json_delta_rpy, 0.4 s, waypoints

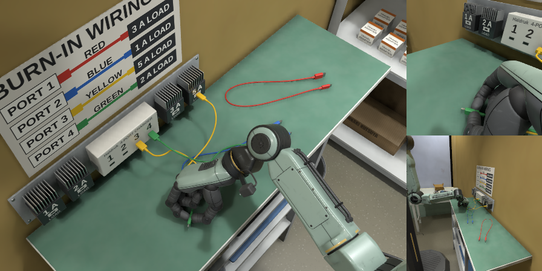R 382 -300 6, 25 40 -88, 86 -52 0, 0, tips 23 44 128, 25 66 131, 8 52 83, -13 49 74. Base. Camera 443 101 928, -12 -55 -82, -98 21 0

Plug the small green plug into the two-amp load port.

{"arm": {"position": {"x": 0.2, "y": -0.2, "z": 31.6}, "rotation": {"roll": 0.0, "pitch": -0.1, "yaw": 0.0}, "thumb": {"thumb_x": 0.0, "thumb_y": 1.5, "thumb_z": -0.5}, "index": {"index_x": 0.0, "index_y": -2.5, "index_z": -1.5}, "middle": {"middle_x": 0.0, "middle_y": 0.6, "middle_z": -3.6}, "ring": {"ring_x": 0.0, "ring_y": 1.0, "ring_z": -3.0}}, "base": {"forward": 0.1, "left": 0.0, "turn_left": 0.0}}
